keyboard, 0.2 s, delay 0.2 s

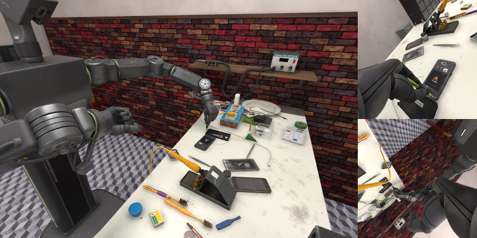R -102 242 406, 88 24 40, -46 29 84, 16, tips 14 20 91, 14 59 92, 5 37 62, -8 34 56, -18 33 50. L 155 475 826, -9 99 -10, -46 5 89, 0, tips 15 -29 104, 14 -46 106, 5 -38 53, -8 -34 48, -17 -32 45. Camera 558, 0 48 88, 100 0 0

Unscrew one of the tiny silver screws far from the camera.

R> x1 L> f3 x1
